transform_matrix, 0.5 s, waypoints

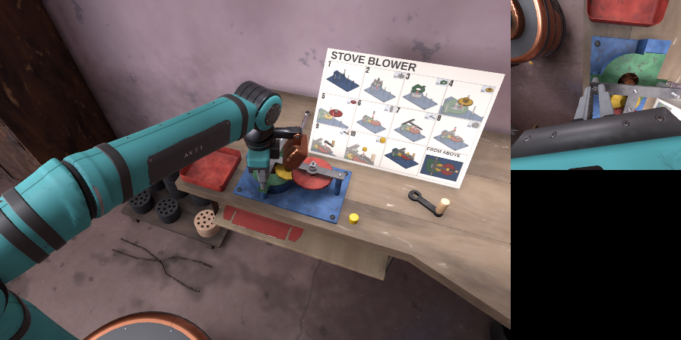R 631 -22 906, 0 0 -100, 83 56 0, 12. Camera 235 -382 1583, 45 44 -77, 63 -78 -7
matrix: -0.561 0.828 -0.002 0.631 0.828 0.561 -0.002 -0.022 0.000 -0.003 -1.000 0.906; gripper: 0.012

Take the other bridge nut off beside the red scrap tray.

matrix: -0.957 -0.289 -0.002 0.631 -0.289 0.957 -0.004 -0.022 0.003 -0.003 -1.000 0.906; gripper: 0.000
